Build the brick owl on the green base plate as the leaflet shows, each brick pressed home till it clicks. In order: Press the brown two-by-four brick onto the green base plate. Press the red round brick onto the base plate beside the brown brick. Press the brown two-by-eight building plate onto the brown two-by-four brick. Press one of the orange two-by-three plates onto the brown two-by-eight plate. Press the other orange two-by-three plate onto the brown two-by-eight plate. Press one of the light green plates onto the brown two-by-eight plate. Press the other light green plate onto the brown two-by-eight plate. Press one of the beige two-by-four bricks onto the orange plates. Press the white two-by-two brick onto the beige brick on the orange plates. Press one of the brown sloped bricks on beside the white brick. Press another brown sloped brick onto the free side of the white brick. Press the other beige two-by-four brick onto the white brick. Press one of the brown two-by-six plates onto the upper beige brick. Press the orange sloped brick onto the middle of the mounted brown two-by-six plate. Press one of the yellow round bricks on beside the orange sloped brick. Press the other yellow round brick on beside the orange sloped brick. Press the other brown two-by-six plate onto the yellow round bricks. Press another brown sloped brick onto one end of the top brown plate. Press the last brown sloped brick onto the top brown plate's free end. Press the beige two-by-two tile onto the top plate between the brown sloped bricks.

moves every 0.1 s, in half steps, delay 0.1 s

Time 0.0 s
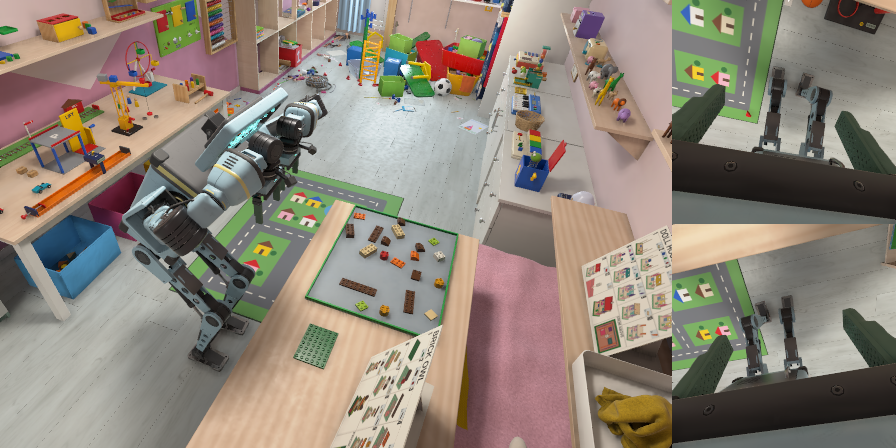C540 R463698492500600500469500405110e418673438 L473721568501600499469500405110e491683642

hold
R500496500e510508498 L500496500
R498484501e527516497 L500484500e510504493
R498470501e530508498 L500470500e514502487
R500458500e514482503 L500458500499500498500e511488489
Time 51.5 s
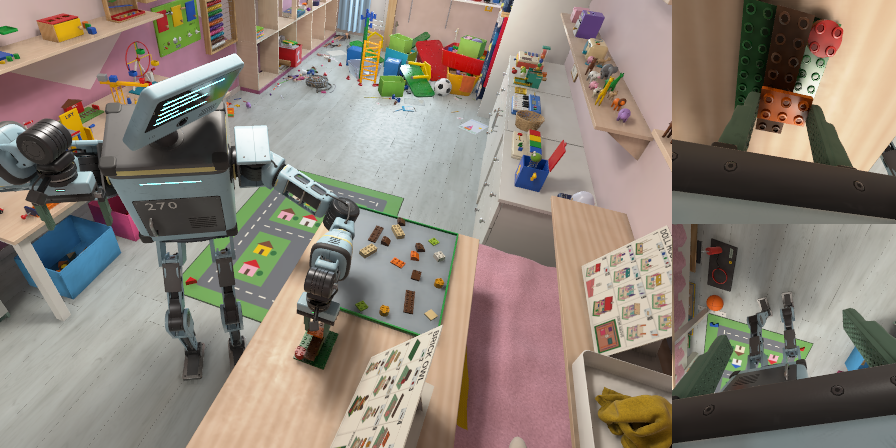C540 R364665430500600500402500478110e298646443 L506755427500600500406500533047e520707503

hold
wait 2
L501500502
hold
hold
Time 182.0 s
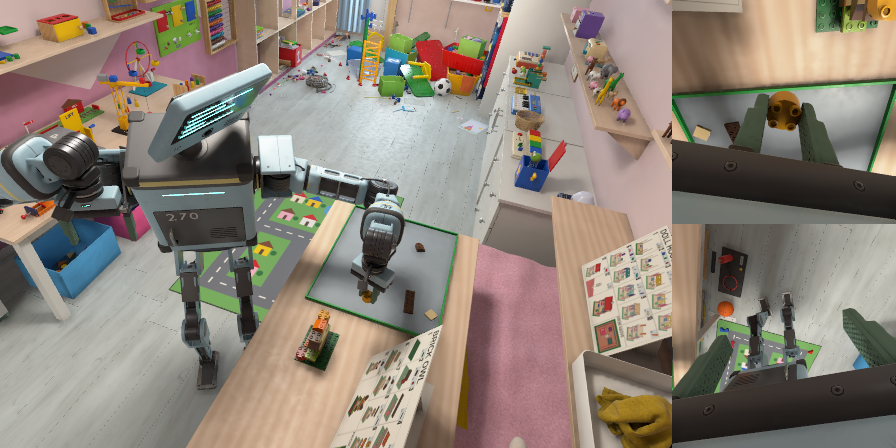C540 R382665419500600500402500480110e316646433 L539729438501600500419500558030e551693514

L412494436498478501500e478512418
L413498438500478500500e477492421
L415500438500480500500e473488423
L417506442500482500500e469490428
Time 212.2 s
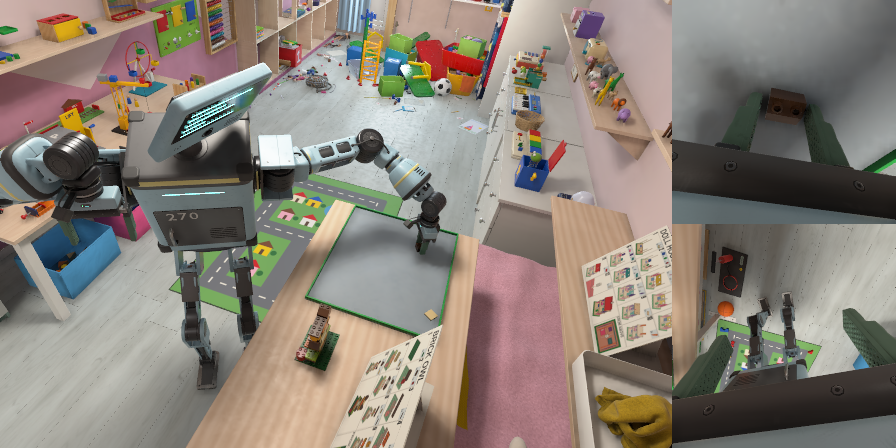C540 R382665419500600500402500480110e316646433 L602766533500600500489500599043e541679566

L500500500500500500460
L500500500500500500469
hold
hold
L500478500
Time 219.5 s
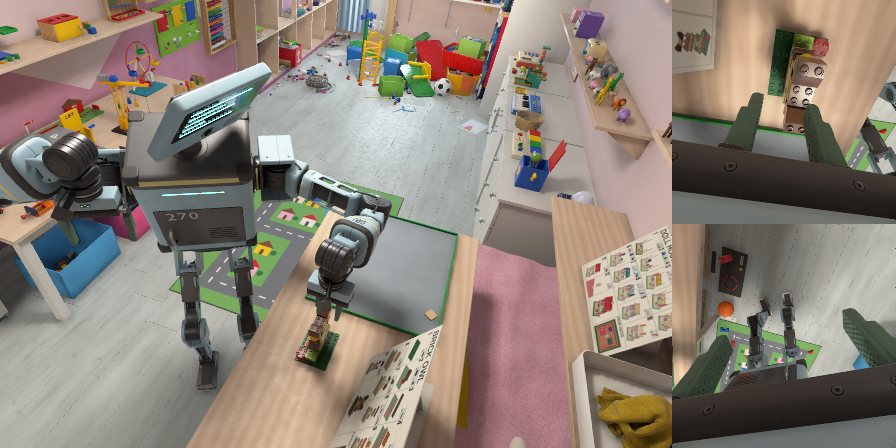C540 R382665419500600500402500480110e316646433 L515722419500600499408500538041e543688488

L597510543502518499500e523498563
L597510543500518500500
L595518544500520500500
L596522541502520499500
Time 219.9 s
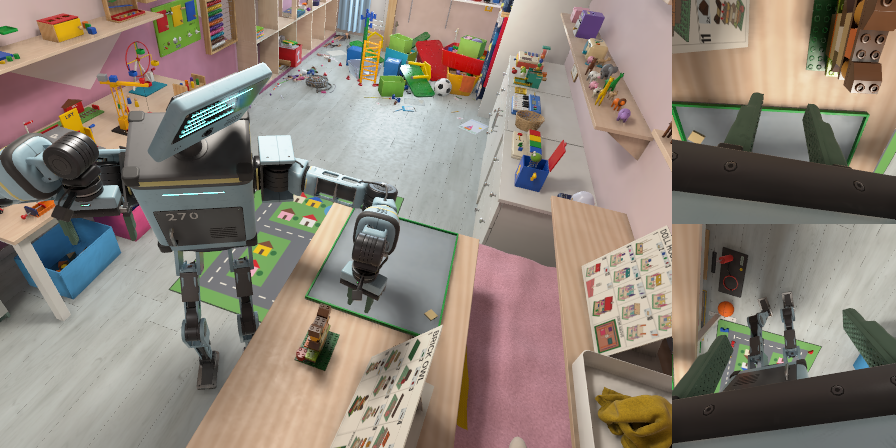C540 R382665419500600500402500480110e316646433 L536723428500600499413500550041e548687502

L593528540502520499500
L591534541500520500500
L589540541500520500500
L590542540500520500500
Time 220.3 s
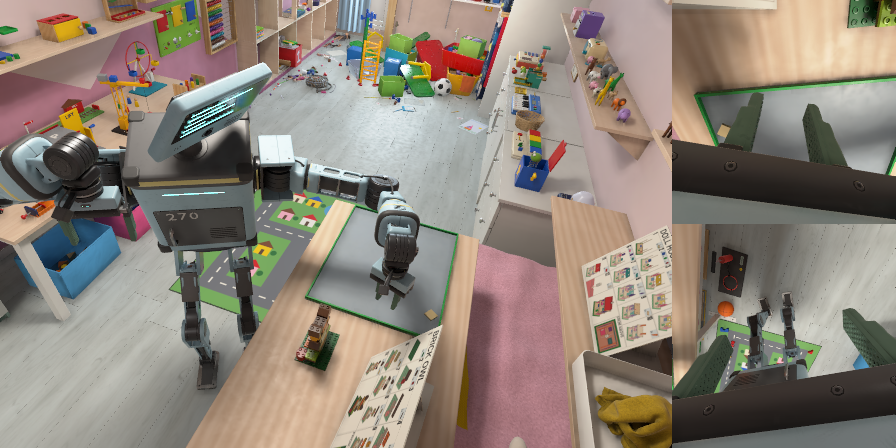C540 R382665419500600500402500480110e316646433 L556729437500600500422500563041e551688512

L589544538500520500500
L589544538499518498500
L588544539499518498500
L586544540502518499500
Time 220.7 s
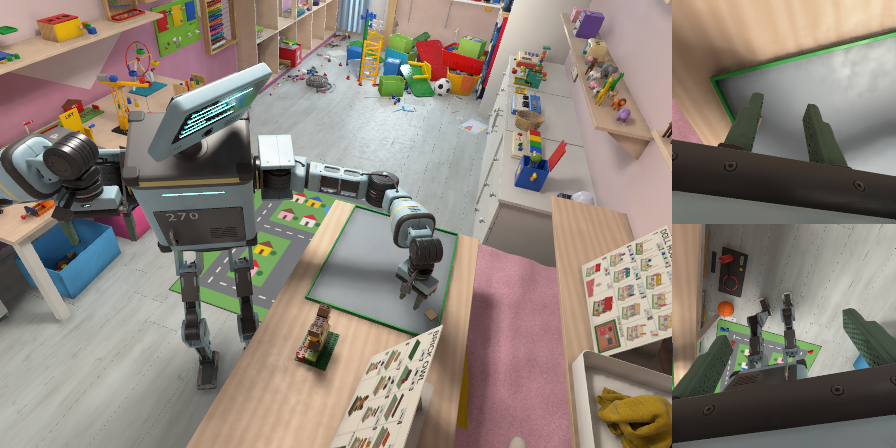C540 R382665419500600500402500480110e316646433 L576738445499600500432500573041e551689518

L583548539502516499500
L575550533499514498500
L553546523499510498500
L527538510500506500500e497504490
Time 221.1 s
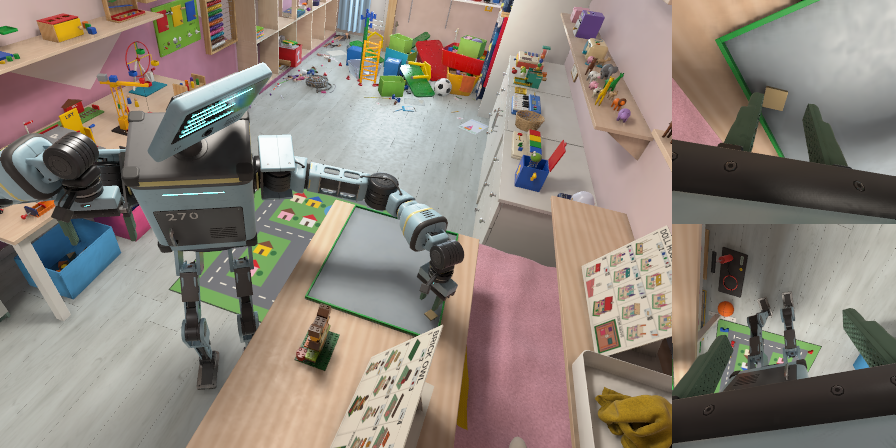C540 R382665419500600500402500480110e316646433 L594749453500600500441500581041e551691517

L508522502
L503506501
hold
hold
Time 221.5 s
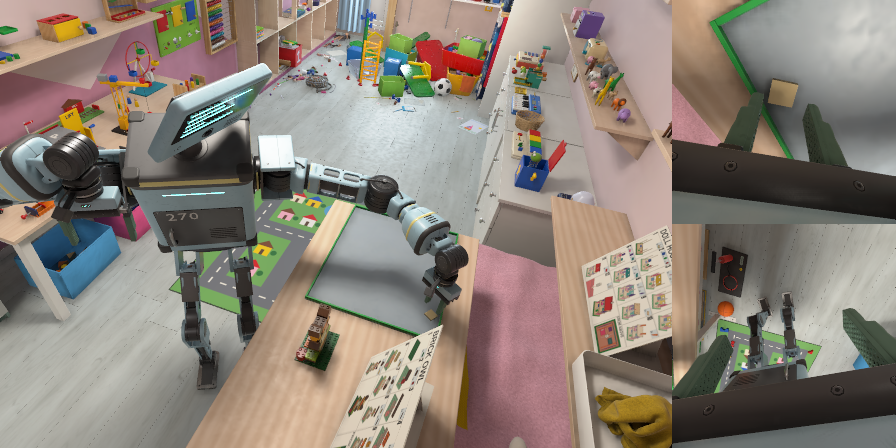C540 R382665419500600500402500480110e316646433 L597754454499600500443500582041e551692515

L500516500
L499534503
L499544503
L499544503499500498500
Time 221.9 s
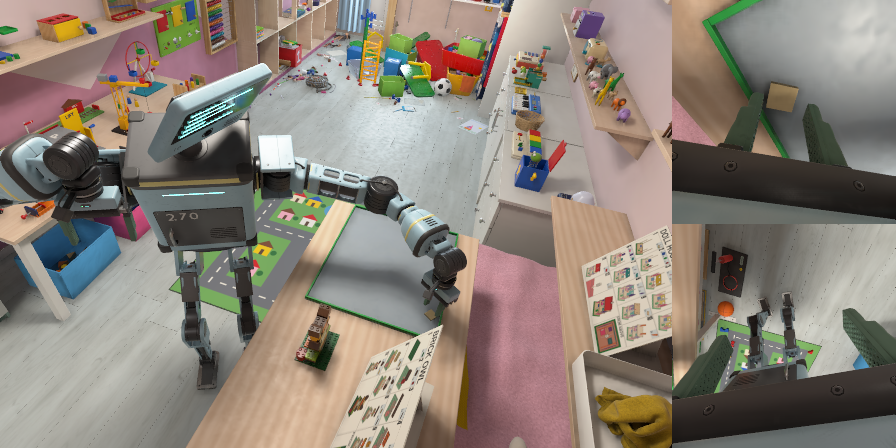C540 R382665419500600500402500480110e316646433 L597759455500600500443500582041e551693515

L500538500
L500526500
L499516498
L500508500
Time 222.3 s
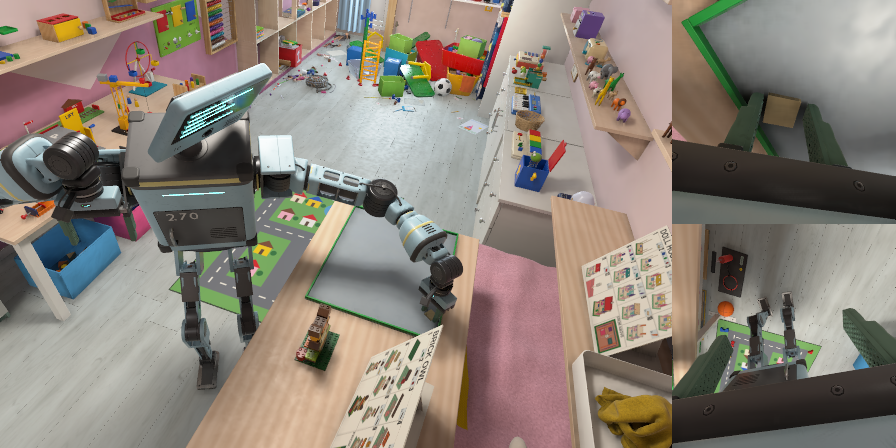C540 R382665419500600500402500480110e316646433 L597766455500600500443500582041e550695514

L500504500
hold
L500500500500500500460
hold
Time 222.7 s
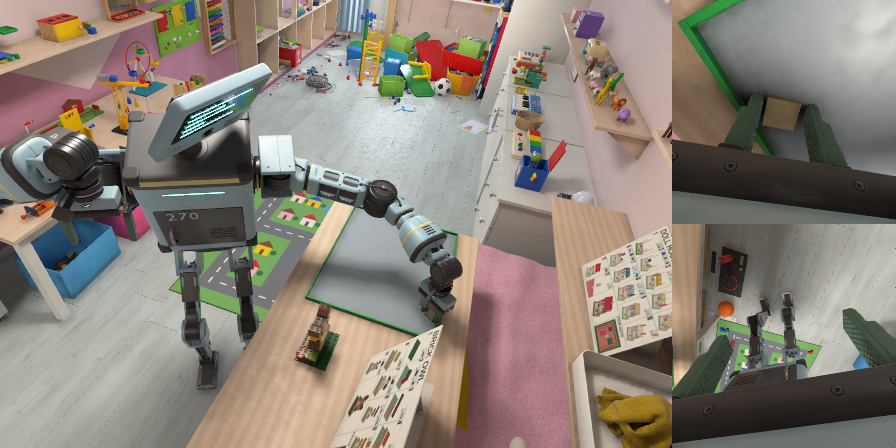C540 R382665419500600500402500480110e316646433 L597767455500600500443500582041e550696514

hold
hold
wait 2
L500476500
L497450499
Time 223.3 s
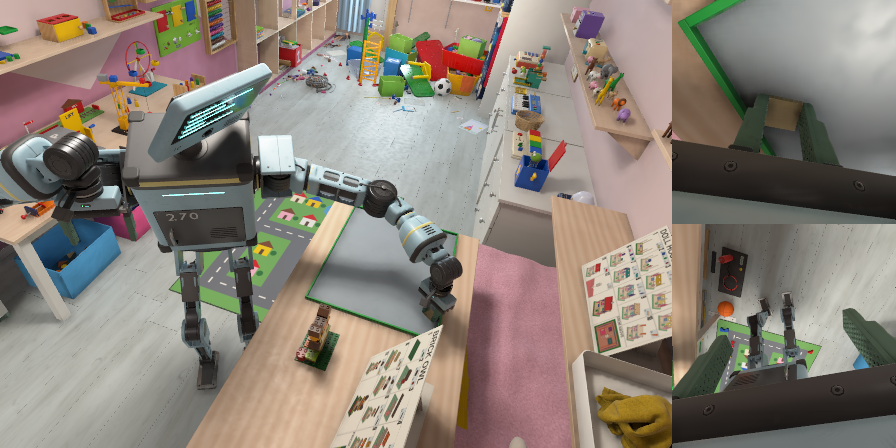C540 R382665419500600500402500480110e316646433 L597767455500600500443500582031e550696514

L484428493500496500500
L467424487501490502500
L443426478501486502500
L422436469500484500500
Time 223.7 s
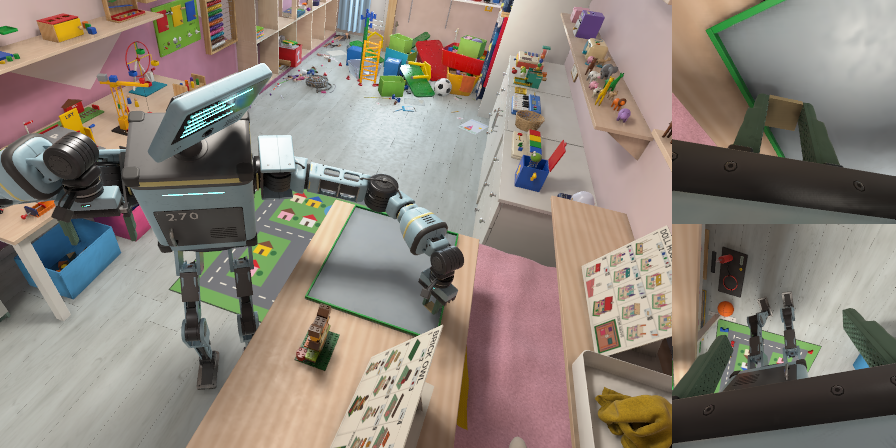C540 R382665419500600500402500480110e316646433 L594753453500600500440500580031e551692518

L410442465500482500500
L406448462501480502500
L406450462501480502500
L405450461500478500500e499490482
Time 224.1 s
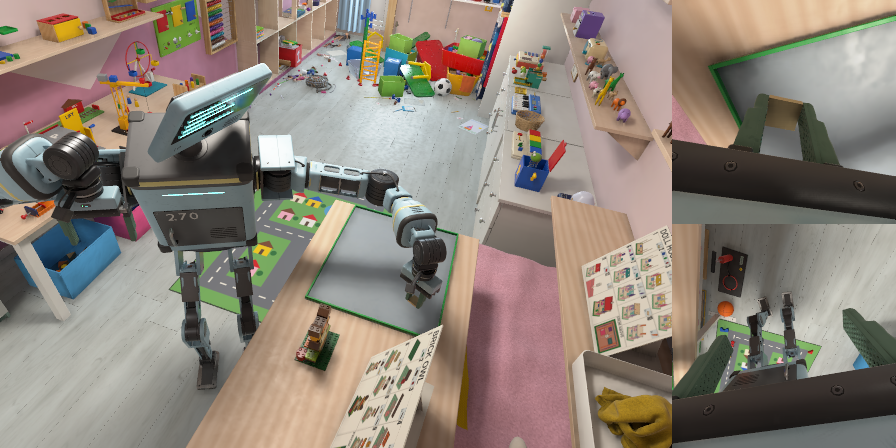C540 R382665419500600500402500480110e316646433 L576740447501600500430500571031e551689520

L406450462500478500500e498492473
L406452462501480502500e497494467
L403458462501480502500
L401462461500478500500
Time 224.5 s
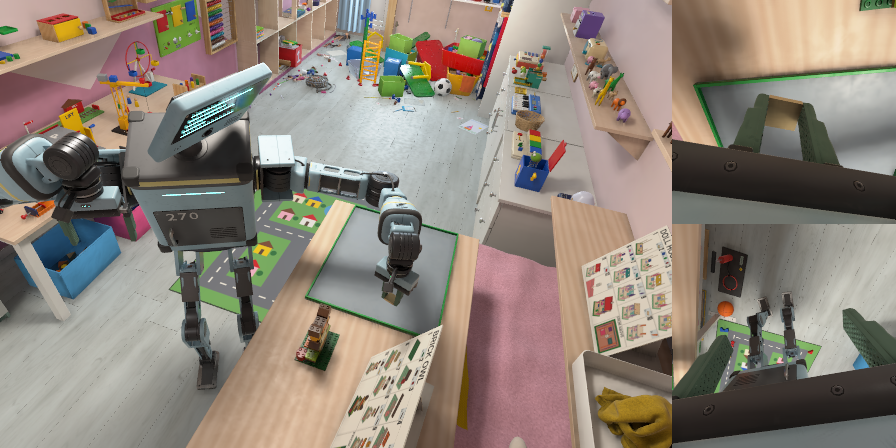C540 R382666419500600500402500480110e316646433 L555729439501600500420500560031e551687515

L398472460500478500500
L397482458499480503500
L397492458501480502500
L395496459500480500500e480500438
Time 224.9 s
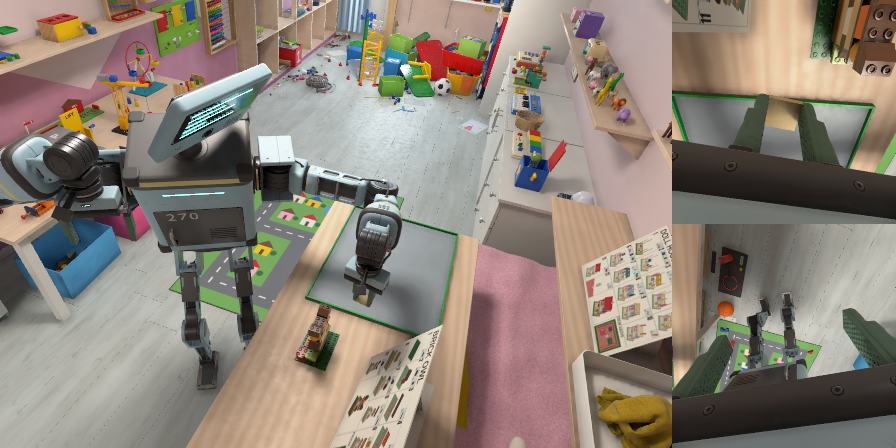C540 R382665419500600500402500480110e316646433 L533723430500600500411500547031e549688503

L399504462500482500500
L410510465498486501500
L435522476500490500500
L464526486500494500500
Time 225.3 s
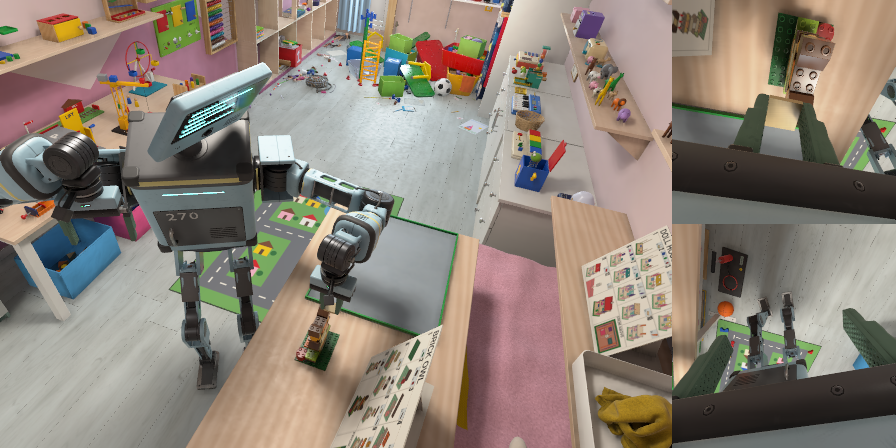C540 R382665419500600500402500480110e316646433 L512723422500600500406500535031e544689489

L487520494
hold
L500500500
L500500500500498500500
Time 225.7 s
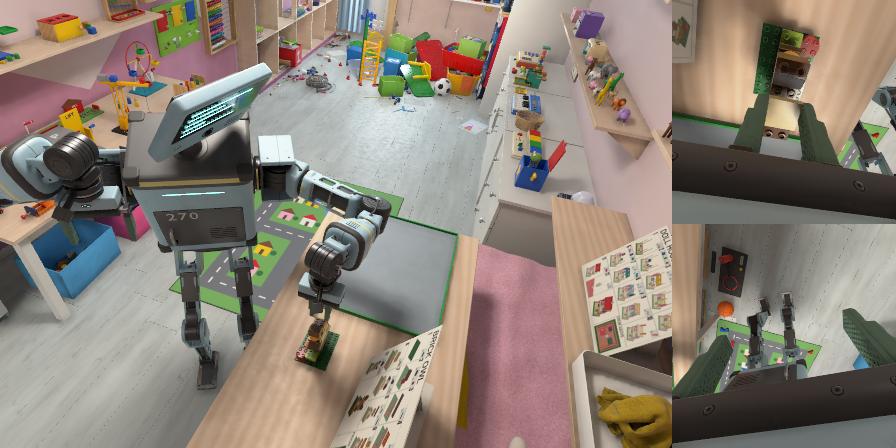C540 R382665419500600500402500480110e316646433 L507727420500600500405500532031e542690486

hold
hold
L501512502500502500500
L501524502
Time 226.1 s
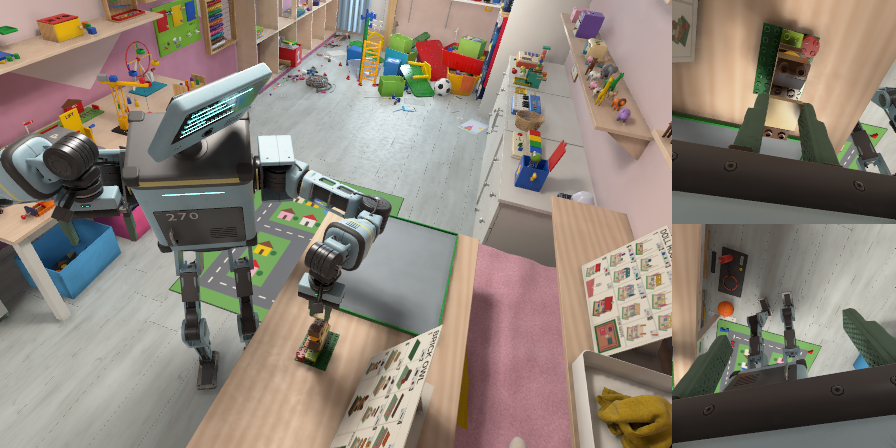C540 R382665419500600500402500480110e316646433 L507727420500600500405500531031e542691486

L501528502
L498524501
L498518501
L500510500
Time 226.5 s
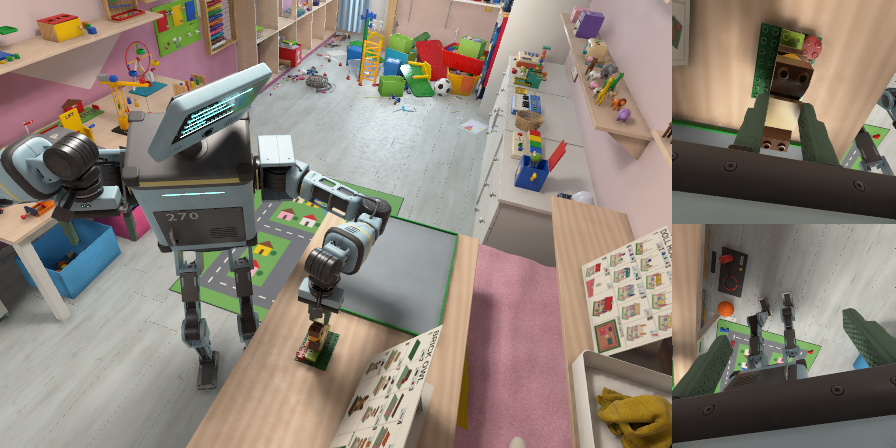C540 R382665419500600500402500480110e316646433 L507733421500600500405500532031e542693487

hold
hold
hold
L500504500
L500508500
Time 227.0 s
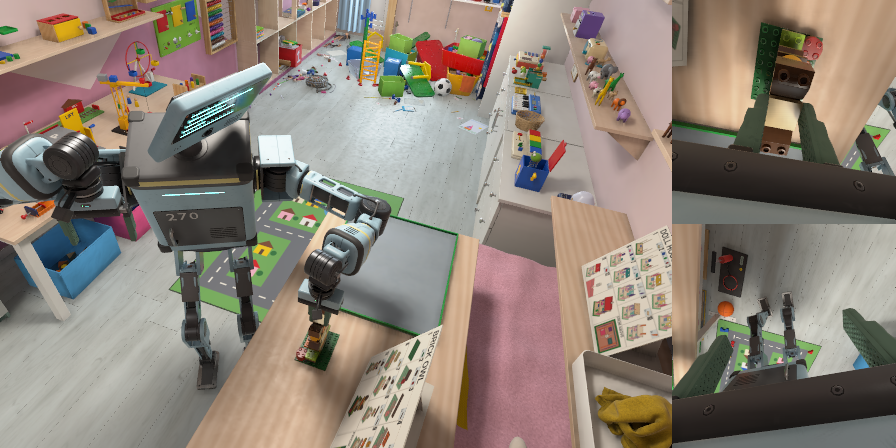C540 R382665419500600500402500480110e316646433 L507734420500600500405500532031e542693487

hold
L500504500
L502502499
L503502498
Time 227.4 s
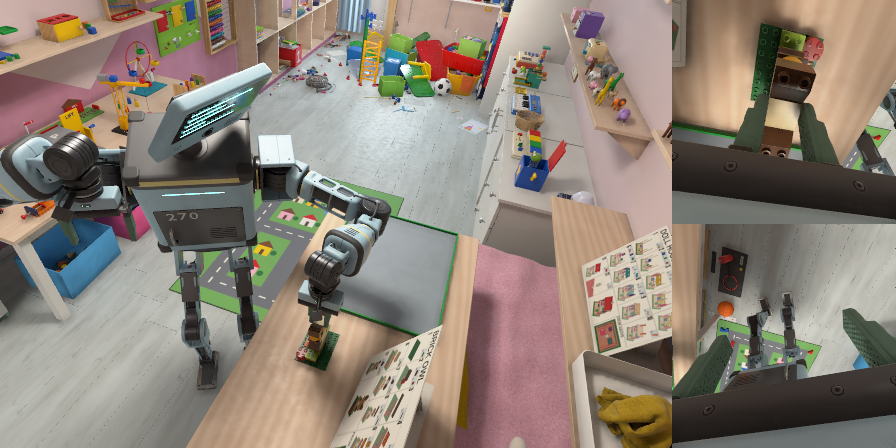C540 R382665419500600500402500480110e316646433 L507735420500600500405500532031e542694488

L502508499
L500516500
L498522501
L498524501
